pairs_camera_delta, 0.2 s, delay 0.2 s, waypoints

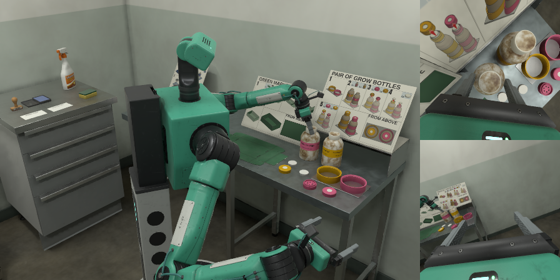R 330 250 1067, 80 -22 56, 59 45 -67, 110. L 481 -54 1927, 38 85 36, -13 44 -89, 68. Base. Camera 968, -2 -90 -44

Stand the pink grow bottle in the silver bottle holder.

R: position x=+0 y=+0 z=+0 rotation rx=+0.0 ry=+0.0 rz=-0.1 | L: position x=+0 y=+0 z=+0 rotation rx=+0.1 ry=+0.2 rz=-0.1 grip=-34 | base forward=+0 left=+0 turn_left=-0.1
